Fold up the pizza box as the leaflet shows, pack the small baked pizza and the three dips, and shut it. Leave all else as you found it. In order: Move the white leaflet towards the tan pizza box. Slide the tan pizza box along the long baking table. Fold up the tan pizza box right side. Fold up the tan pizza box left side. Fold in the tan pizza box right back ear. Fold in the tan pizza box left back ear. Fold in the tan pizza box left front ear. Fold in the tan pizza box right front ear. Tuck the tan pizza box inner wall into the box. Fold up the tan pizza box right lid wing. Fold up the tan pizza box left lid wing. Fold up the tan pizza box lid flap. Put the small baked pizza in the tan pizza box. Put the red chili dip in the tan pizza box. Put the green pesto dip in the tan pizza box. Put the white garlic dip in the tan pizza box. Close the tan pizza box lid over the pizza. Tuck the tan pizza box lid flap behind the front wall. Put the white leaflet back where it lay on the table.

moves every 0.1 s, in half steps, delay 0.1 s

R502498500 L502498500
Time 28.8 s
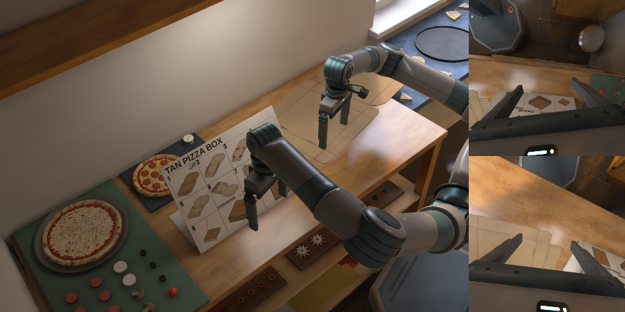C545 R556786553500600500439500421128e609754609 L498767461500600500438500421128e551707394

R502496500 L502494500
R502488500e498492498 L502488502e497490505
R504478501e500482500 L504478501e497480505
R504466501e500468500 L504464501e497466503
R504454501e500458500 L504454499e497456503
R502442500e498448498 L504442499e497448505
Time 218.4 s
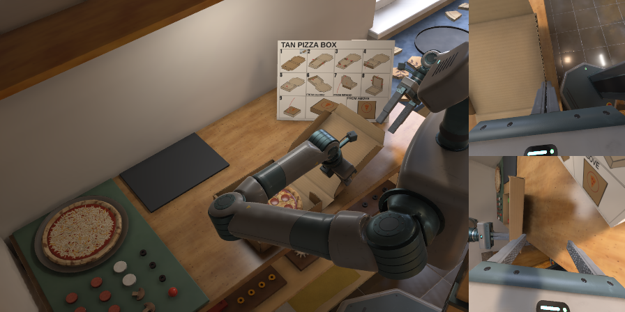C545 R603797570437564455552577537108e712726554 L563803516538588528559500419002e475749444

R411500471484498523500e447498565 L478460481531500457500
R383502463479498529500e424476592 L475462481530498458500
R379502456479498529500e406464604 L475466481529498461500
R384502453480500528500e391454610 L475472481526498463500
R390500451483502526500e378444609 L478476481524498467500
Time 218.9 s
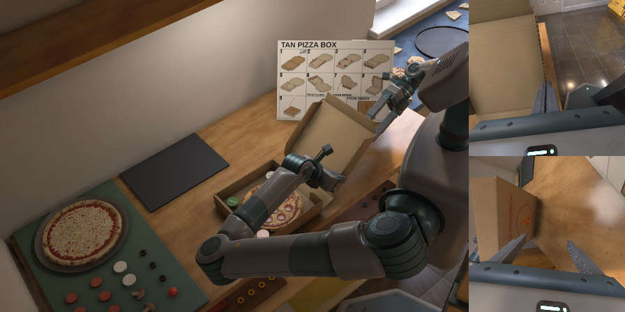C545 R584798563430547447538588528108e701725566 L558796512560567544559500419002e467757418

R389502442484502523500e361448608 L479480483521498471500
R384502431486502522500e347466598 L483484485516498477500
R378504423486502519500e343490586 L487490492512498485500
R384504421486502519500 L494494494
R399504428488502515500e386536546
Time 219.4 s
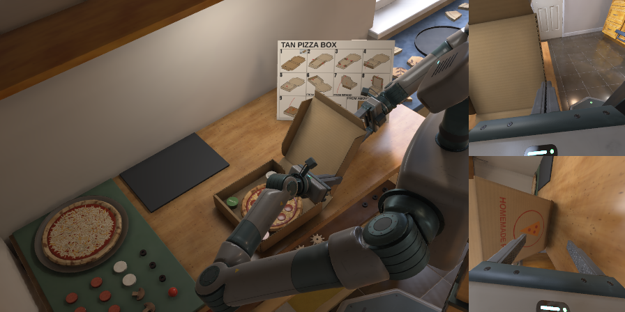C545 R562798551424529443523596518108e675716586 L555793510569551551559500420002e467763402

R422500442492502513500e423544525
R453498462494502509500
hold
hold
hold
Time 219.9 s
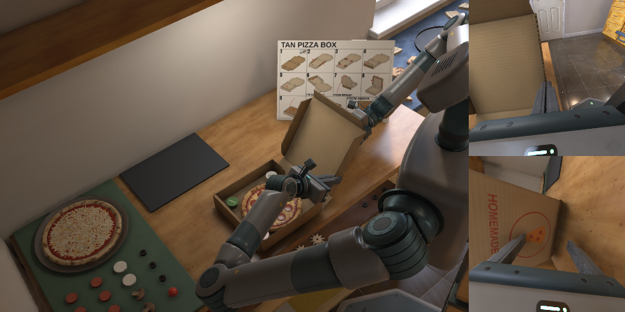C545 R550798543421521442517598512108e660722592 L555793510569550552560500420002e467764401

hold
L499498496500500500528
hold
hold
L501498497
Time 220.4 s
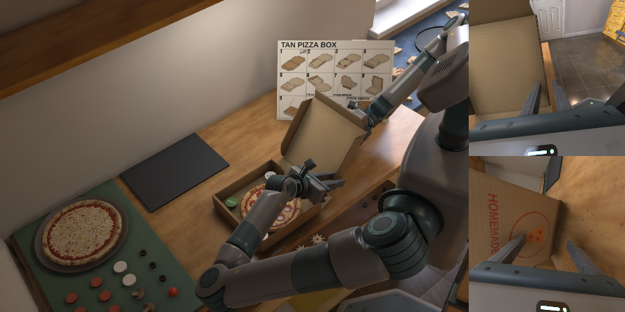C545 R550798543421521442517598512108e660722592 L555793510569550552560500420030e467764401

L498496497
L478480481
L447460461
L415452449498500501500
L392458447498502504500
L377474457494502506500
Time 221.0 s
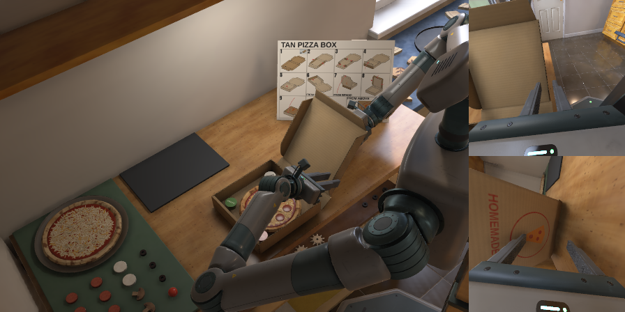C545 R550798543421521442517598512108e660722592 L548789506569551552560500420030e465760394

L367490467494502509500
L361500476492500510500
L360506479492500510500
L358506480492500510500
L358508480491500511500
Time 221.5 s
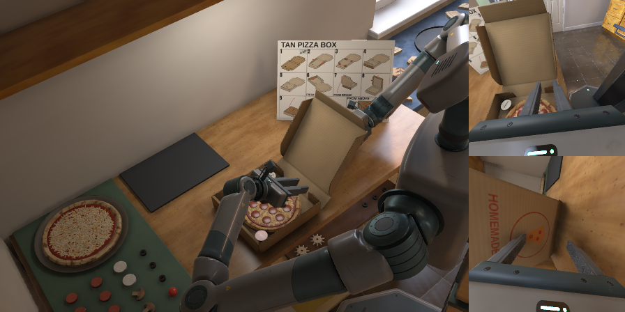C545 R550798543421521442517598512108e660722592 L522787499566556549559500420030e461751383

L360508479492500513500e488464489
L360508479492500513500
L360512474492500513500
L364518466490500514500
L370530450488500518500
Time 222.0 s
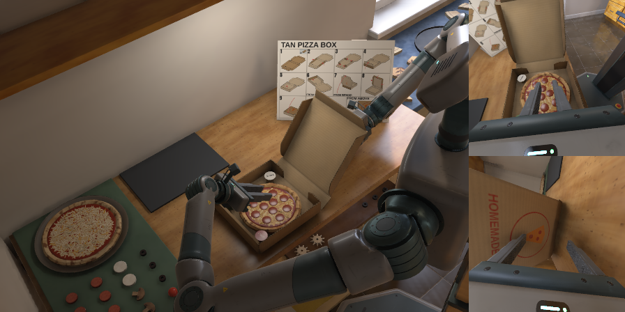C545 R550798543421521442517598512108e660722592 L494789495562564546559500420030e459745380

L380542436486500519500
L386554425486500522500
L394562425486500522500
L425582442486500522500
L462602468486500519500e503512508
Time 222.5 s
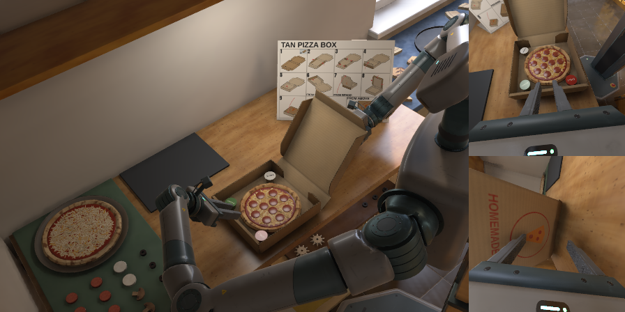C545 R550798542421521442517598512108e660722592 L470797484554574540559500419030e458742376

R489498491 L503598498488500515500e504522524
R475496481e483514504 L527574518
R455496465 L531542520
R442496453 L523520513
R430496443
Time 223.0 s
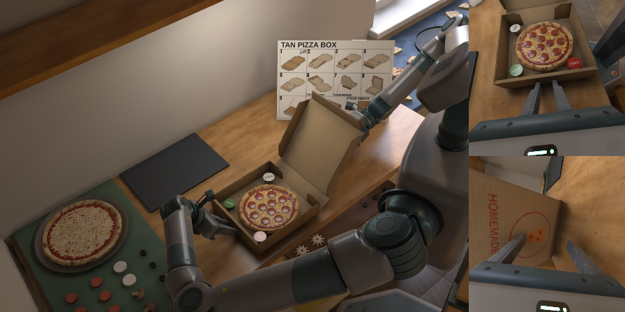C545 R546798540421520442517598512108e658723592 L468813482547581534559500419030e459745378

R424498440
R423498439
R424498440
R435496447
R452494460
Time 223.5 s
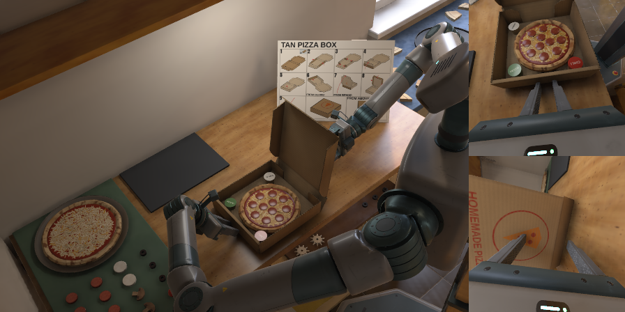C545 R532798530421520442516598512108e646731594 L469815483546582534559500419030e459745379

R465494470
R473492477
R474492479e468508502
R474492479502500499500e471506503
R477494480508500490500
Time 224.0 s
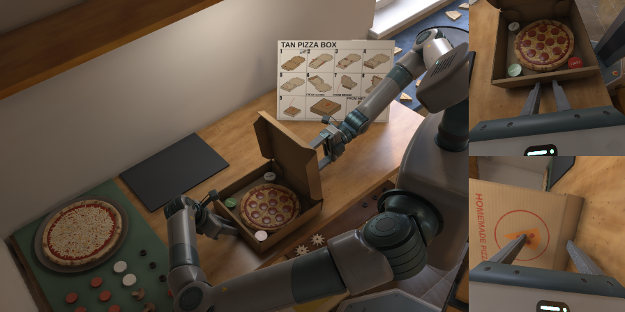C545 R524797523421521442517598512108e640735594 L470815483546582534559500419030e459745379

R480498482515500480500
R483502485521500471500
R486506486525500466500
R486508486527500465500
R486508486527500465500
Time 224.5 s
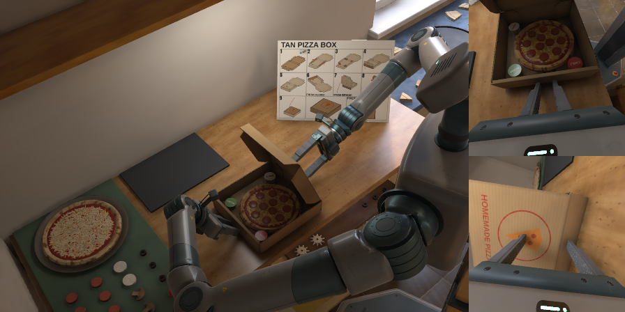C545 R520797520425536445529593521108e636733595 L470814483546582534559500419030e459745379

R486510486526500463500
R487510487526500463500
R487512487526500463500e410472503
R488514489528498462500 L501498497
R489514488528498462500 L488486489494500509500
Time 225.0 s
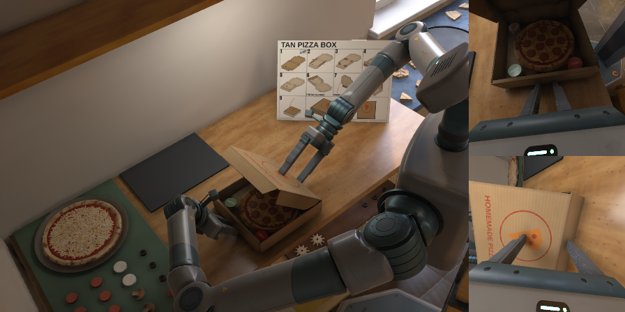C545 R517799518437562453550579536108e624728596 L470814483546582534559500419030e459745379

R491516490528498462500 L474470479486500519500
R491516490529500464500 L465456473479500529500
R492518491527500465500 L465452473476500533500
R493516493524500467500 L473454477475500534500
R495512496520500472500 L479454483476500536500
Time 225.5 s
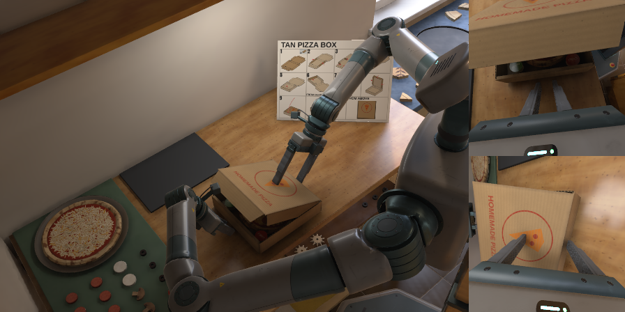C545 R514802516455583466567556549108e604721595 L465809480536589526559500419030e457739379

R498508497515500480500 L485456488474500537500
L489456491476500536500
L494466494480500528500
L498478497
hold
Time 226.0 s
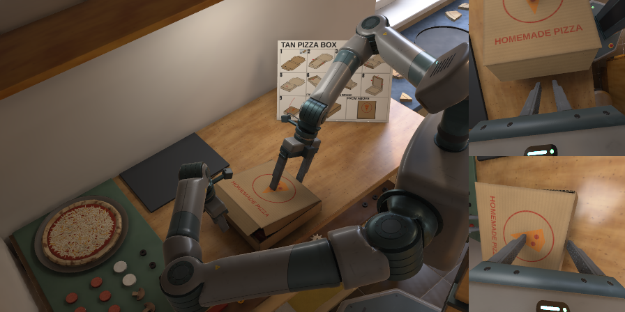C545 R514804516466591475573542554108e592717592 L462801478514598511559500419030e454728385

hold
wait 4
L503498501
R503500498
hold
hold
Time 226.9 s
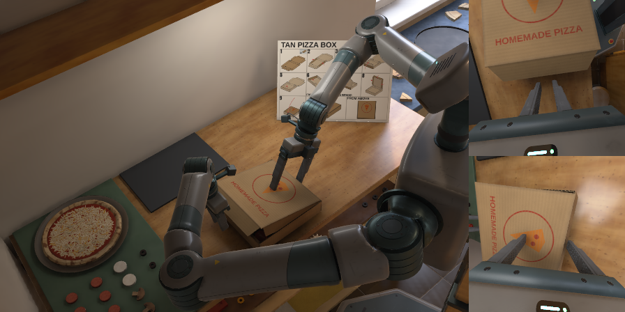C545 R514804516466591475573542554108e592717592 L462800478511599508559500419030e454727387

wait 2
L511498505498500501500
L519500511498500504500
R502498499498500501500 L527502518496500505500
L531504520
R503496501498500504500 L531506520
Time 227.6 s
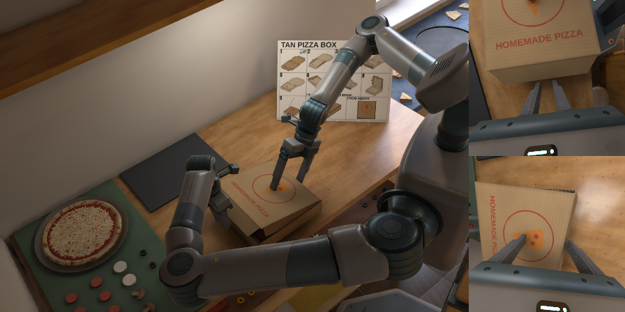C545 R514804516466591475573542554108e592717592 L464800479510599507559500419030e454727389

L532508519498500501500
R503498501498500504500 L532510519
L532510519
R502500499 L529508519
L524506515
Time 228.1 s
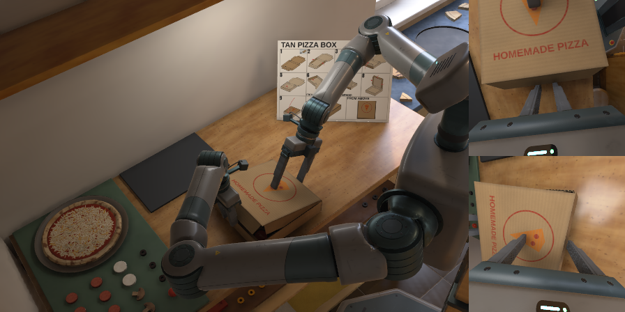C545 R514804516464589473572545553108e594718593 L469802483509599506559500420030e454728395

R499502498504500495500 L517502510
R498506497508500490500
R498508497510500486500
R497512495513500484500
R498514497512500482500
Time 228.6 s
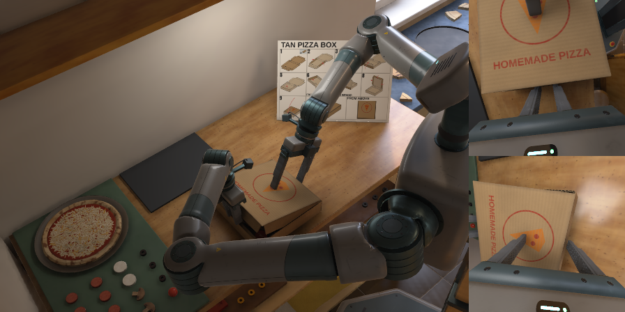C545 R514803516466591475573542554108e592717592 L472804485508599506559500420030e455729397

R498514497513500484500
R498510497510500486500
L501494497
R501502497 L491486490
L477476480
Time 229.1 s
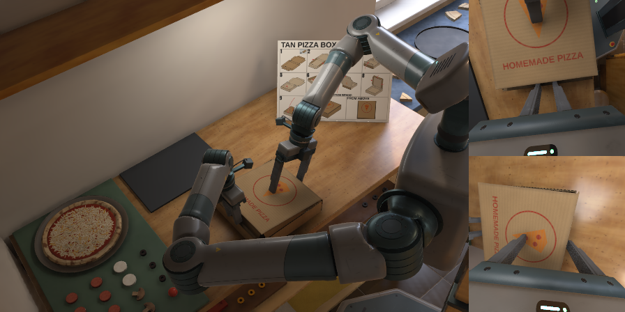C545 R513805516475595481576532557109e584714589 L472803485508599506559500420030e454729397

R502502499504500495500 L465466473e494474470
R501504497506500491500 L460460469
R501508497509500489500 L459456467
R499510496510500486500 L463458470
R499508496512500485500 L473466477
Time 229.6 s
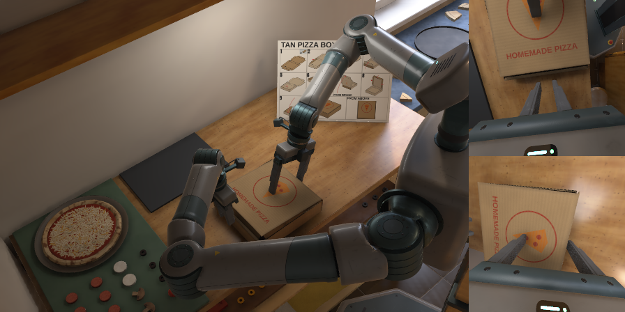C545 R513806516478596484577527557108e580713587 L466798481509599506559500419030e454725392

R498506497510500486500
R499504498508500490500
hold
hold
hold
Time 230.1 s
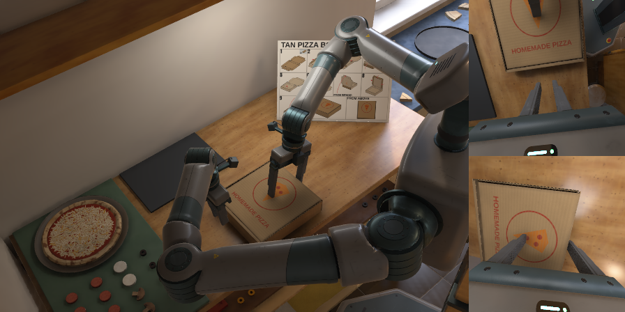C545 R513807515486598489579518558108e573712584 L462794478509599506559500419030e453723389

hold
R512480507500500500500 L509522506503500498532
R519456514498500501500 L518546512506500494540
R522416519 L527572518506500491540
R525386522497504502497 L531582520506500491524
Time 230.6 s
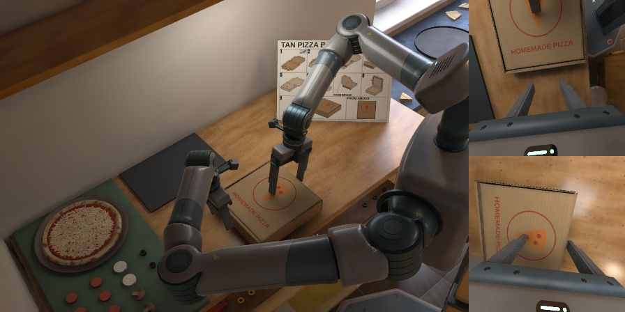C545 R514804516486598489579518558108e575710585 L463798479511599508559500420075e454724389

R527374537493514500500e572424528 L529582519506500494500
R532380555486526497497 L524574515
R535398573481536496500 L518552509
R538418585477540494497 L514528507
R537434591474544493500 L518508512
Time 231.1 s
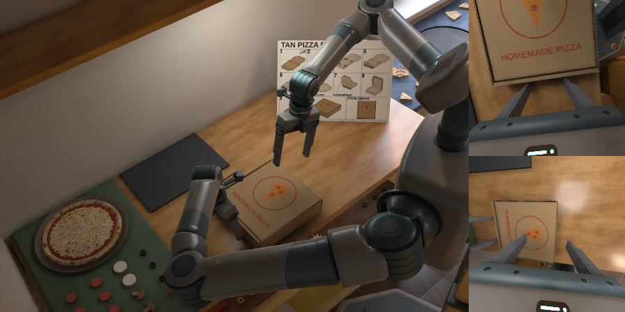C545 R520782526484597484586522545101e590698591 L468812482514598510559500419090e455734391

R537444594474544493500 L531500520
R535448592474546493500e612500519 L550498534
R535448592476546492496 L566498545
R537448594477546494500 L576498552
R537448594477546494497 L581498556
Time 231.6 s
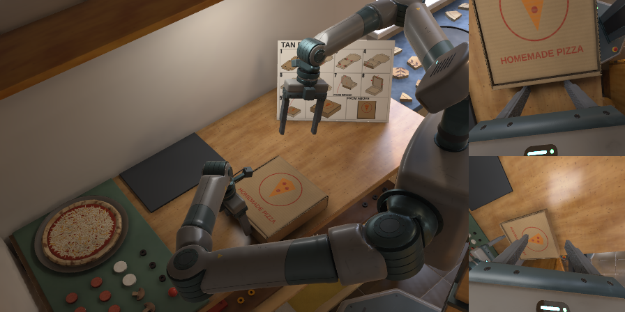C545 R526771545482594472597523513097e615697596 L476813488514598510559500420090e456736396

R537450594475546495500 L581500556
R534448593475546495500 L581498556
R534450593474546493500e574504496 L581498556e517510575
R534448593474546493495 L581498556e518506577
R534448593477546494500 L581498556
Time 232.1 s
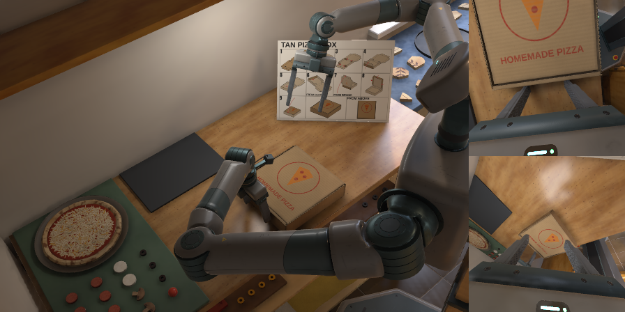C545 R533761564475589463596518478089e633699597 L491813500514599510559500420090e458738410

R534448593477546494500 L581498556
R534448593477546494500 L581498556
R534448593475546495496 L581498556
R534448593474546493500 L581498556
R532448594474546493497 L581498556
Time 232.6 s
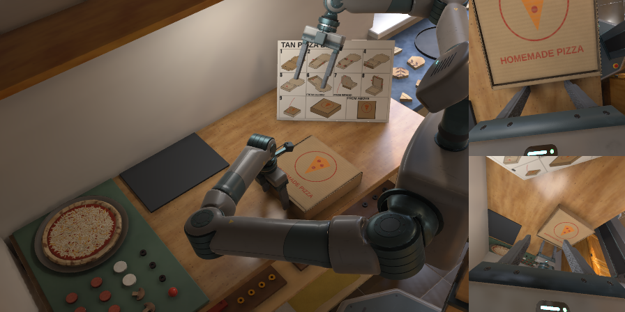C545 R539751583465584457584508447085e645700596 L507813511514599510559500420090e463740425

R532448594477546494500e521496495 L581498556
R532448594477546494500e518490495 L581498556
R533448596477546494500 L581496556
R533448596477546494496 L580496555
R532452594475546495500 L570498547
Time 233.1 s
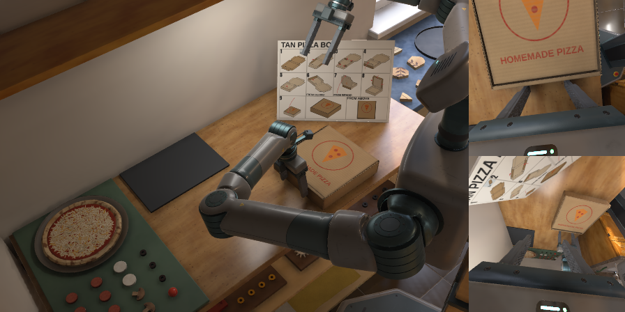C545 R545741602455578456564493423078e651699594 L523813523514599510559500420090e470741441

R534460593477546494500 L552494535
R534470590475548495500 L509470503
R535482587476548492500 L467438472
R535496585476546492500 L436412452
R536508579477546494500 L424400440
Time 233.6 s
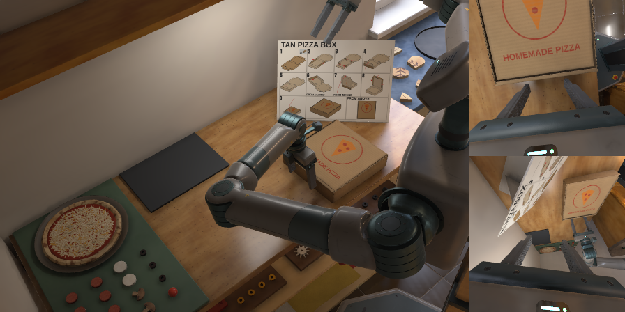C545 R552735621445572459536476410078e654700594 L527808526514599510559500420090e474740448

R538522578477546494500 L423396436
R541532579475548495500e509510499 L426398429
R541540576475548495500 L432410413
R539542572477546494500 L438424397
R535540563479540495500 L446444380499500498500
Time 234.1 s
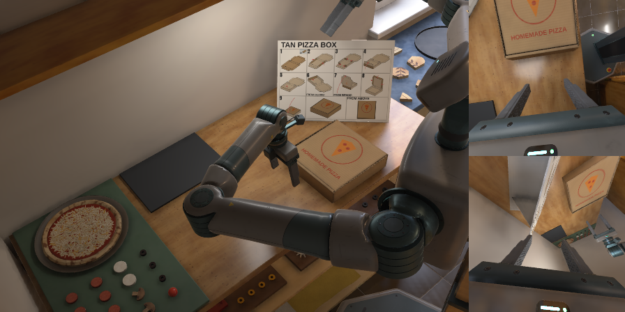C545 R559741637435568466506459409078e656702593 L512789512514598511559501420090e463728433

R529532550485532496500 L451456369501500497500
R520520533491522497500 L454466364
L458470362
L458470359499500498500
L458472359e486478350
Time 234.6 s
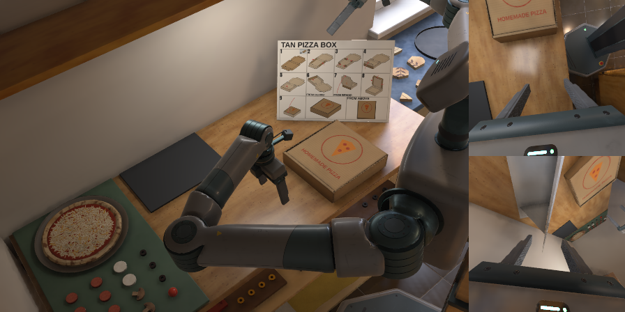C545 R564746646432567471489451413078e657704593 L503780487515598512559501420090e455723407

L458470359499500498500
L459472361501500497500
L459470361
L460472363
L466474378499500498500
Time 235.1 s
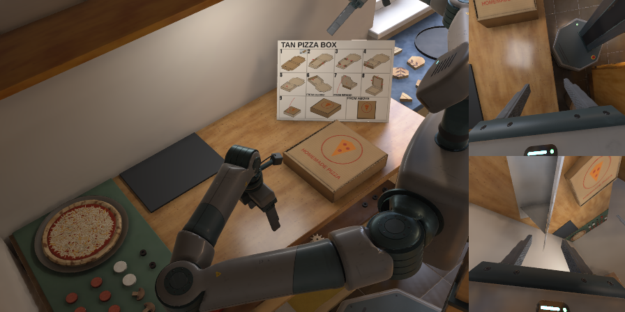C545 R564746646432567472488451413078e657704593 L495775460516598513560501420090e454719376

L472480401
L482486437
hold
hold
L498498494
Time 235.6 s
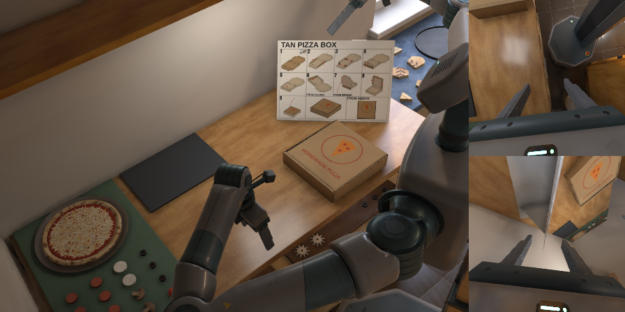C545 R564746646432567472488451413078e657704593 L490772445517598513560500420090e459717355

hold
hold
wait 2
L501500497
R499496496 L499500496
hold
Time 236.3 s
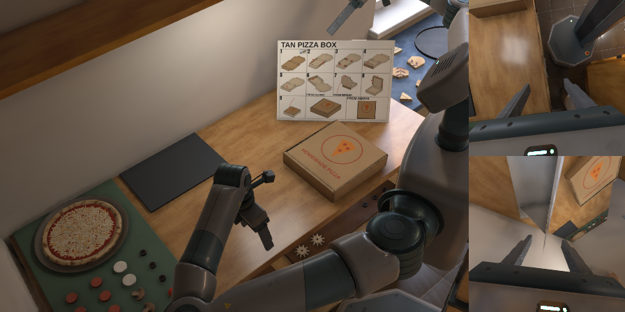C545 R564746646432567472488451413078e657704593 L490771445516598512560500420090e459717355

hold
hold
hold
R499520484500500500483
R497542471500500500466
R496560462
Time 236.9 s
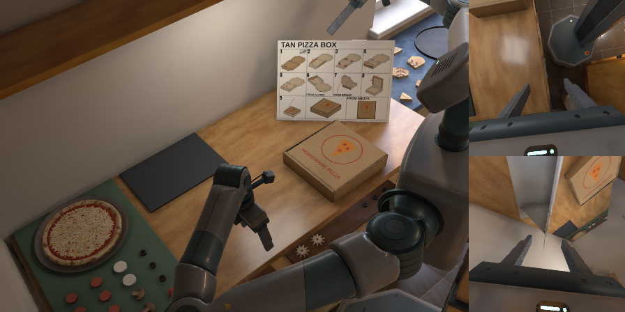C545 R563747645432567472488451413076e657704593 L490772445516598512560500420090e459717354

R496564459500500500489
R496560462
R498548468
R499530477
hold
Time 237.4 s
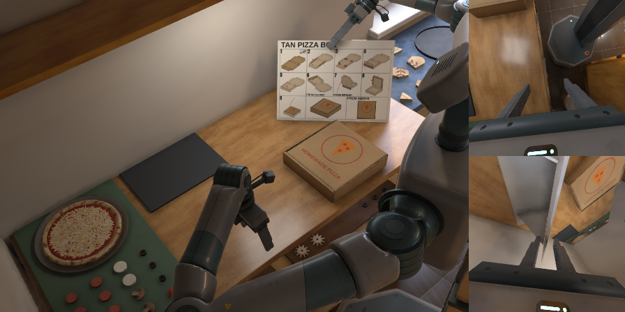C545 R562759639432567472488451413034e662708592 L490772445516598512560500420090e459717355

R500504493
R499500496500500500466
hold
hold
hold
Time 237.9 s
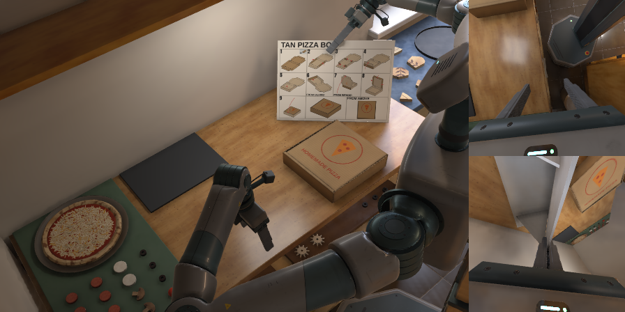C545 R562761637432567471488451414002e663709591 L490772445516598512560500420090e459717355

R501496497
R501488497
R501476497
R499436496e496482501
R497400488499498503500e497474499
R488384460499494503500
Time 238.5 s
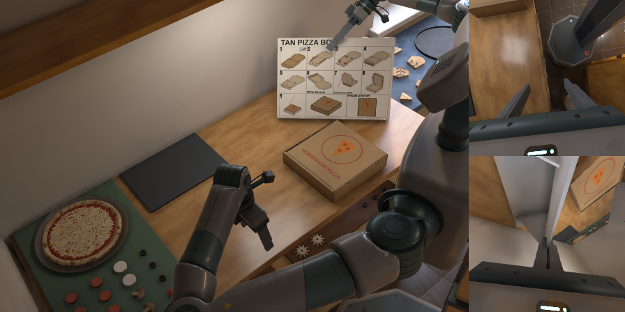C545 R562756637432568472488452413003e664708591 L490772445517598512560500420090e459717354

R475394427499488503500
R463422395498484501500
R457448375498480501500
R453470363498476501500
R453482358498476501500
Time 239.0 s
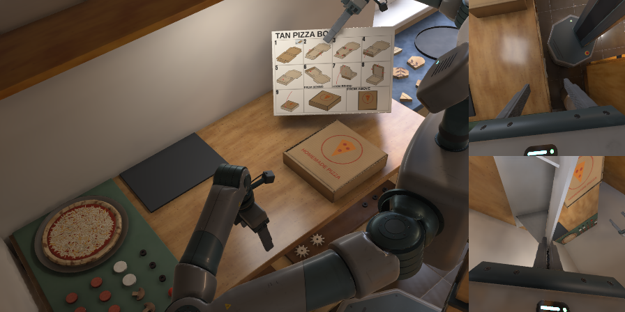C545 R556740621434567466496452413003e666705590 L490772445517598512560500420090e459717354

R450490355498474501500
R451494352498476501500e486492505
R449496353498474501500e478486507
R452496354500474500500
R450496355499474498500
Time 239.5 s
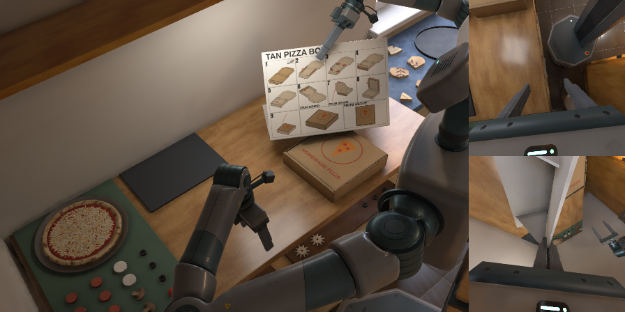C545 R546739594440567456510452413003e665704590 L490772445516598512560500420090e459717355

R449498356499476498500
R443498358497476499500
R438498361498476501500e424474520
R429498367498476501500
R421496375500478500500
